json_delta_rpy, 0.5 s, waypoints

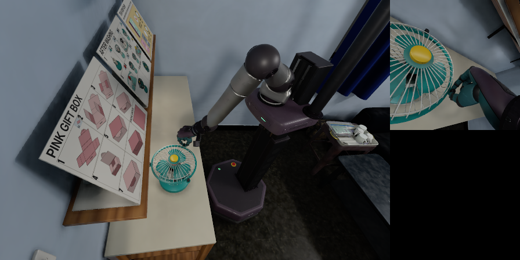R 496 -43 178, -6 -8 -99, 77 -63 0, 0, tips 15 37 124, 16 58 125, 6 43 72, -10 40 63, -21 39 57. Base. Camera 730 540 957, -30 -62 -73, -93 37 8

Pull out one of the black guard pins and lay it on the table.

{"arm": {"position": {"x": -2.1, "y": -2.1, "z": 9.9}, "rotation": {"roll": -0.1, "pitch": 0.4, "yaw": -0.5}, "thumb": {"thumb_x": 1.9, "thumb_y": 20.3, "thumb_z": -8.0}, "index": {"index_x": 3.2, "index_y": -18.1, "index_z": -7.4}, "middle": {"middle_x": 0.1, "middle_y": 0.2, "middle_z": -4.9}, "ring": {"ring_x": 0.0, "ring_y": 0.0, "ring_z": -4.7}, "little": {"little_x": 0.2, "little_y": 0.6, "little_z": -3.3}}, "base": {"forward": -0.1, "left": 0.2, "turn_left": 0.0}}
